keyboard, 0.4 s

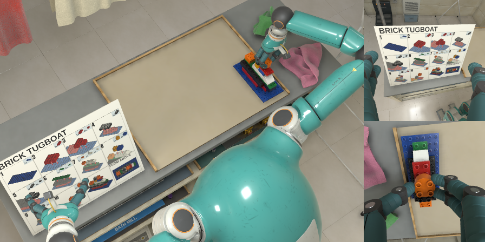R 385 1568 1117, -1 100 -1, -85 -2 -52, 22, tips 0 -22 145, 12 17 147, -12 19 146. L -254 1341 517, -22 58 78, 93 -11 35, 126, tips 0 75 145, 12 -74 147, -12 -74 147. Base. Camera 1720, 4 87 48, 100 -5 0

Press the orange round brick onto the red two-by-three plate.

R> d2 f2 w1 x15
